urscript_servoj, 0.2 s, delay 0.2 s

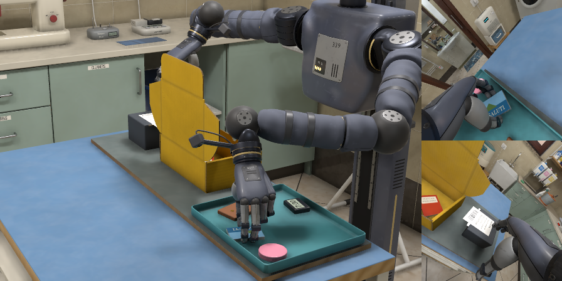R joints 75 68 -61 135 64 -89 63, 447 -242 1038, 0 0 -100, 100 0 0, 96, tips 15 -12 123, 21 106 124, 4 106 125, -13 107 122, -28 104 102. L joints 67 39 -64 76 33 -101 95, 644 369 910, 0 0 -100, -35 -94 0, 48, tips 15 -13 124, 24 -75 126, 7 -76 125, -10 -40 66, -21 -39 60. Torso joints 677. Base. Camera 1355 1385 1562, -49 -80 -35, -85 52 1
servoj([1.3101, 1.1855, -1.0574, 2.3623, 1.1102, -1.5488, 1.0973]) # right
rq_move(0) # right
set_thumb([0.015, -0.012, 0.123]) # right
set_index([0.021, 0.106, 0.124]) # right
set_middle([0.004, 0.106, 0.125]) # right
set_ring([-0.013, 0.107, 0.122]) # right
set_little([-0.028, 0.104, 0.102]) # right
servoj([1.1638, 0.6843, -1.1101, 1.3194, 0.5682, -1.7632, 1.6613]) # left
rq_move(128) # left
set_thumb([0.015, -0.013, 0.124]) # left
set_index([0.024, -0.075, 0.126]) # left
set_middle([0.007, -0.076, 0.125]) # left
set_ring([-0.010, -0.040, 0.066]) # left
set_little([-0.021, -0.039, 0.060]) # left
set_torso([0.677])
set_base([0.000, 0.000, 0.0000])

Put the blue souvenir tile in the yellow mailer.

servoj([1.3106, 1.1835, -1.0577, 2.3603, 1.1102, -1.5498, 1.0968]) # right
servoj([1.1618, 0.6828, -1.1111, 1.3153, 0.5694, -1.7601, 1.6602]) # left
rq_move(173) # left
set_thumb([0.016, -0.026, 0.123]) # left
set_index([0.023, -0.069, 0.124]) # left
set_middle([0.006, -0.070, 0.124]) # left
set_ring([-0.010, -0.040, 0.062]) # left
set_little([-0.021, -0.040, 0.056]) # left
set_base([0.000, 0.000, 0.0004])
